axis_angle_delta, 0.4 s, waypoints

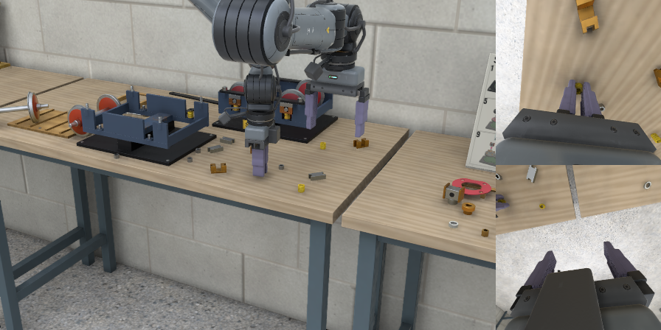R 160 -247 210, 0 0 -100, 0 -100 0, 94. L 288 -9 17, -1 0 -100, 98 18 -1, 14. Base. Camera -992 -671 638, 81 44 -39, 48 -88 0

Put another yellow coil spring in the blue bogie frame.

right position: 0.0 0.0 0.0
left position: -0.2 1.9 4.6; rotation: -0.08 -0.06 -1.00 1.0; gripper: 1.1
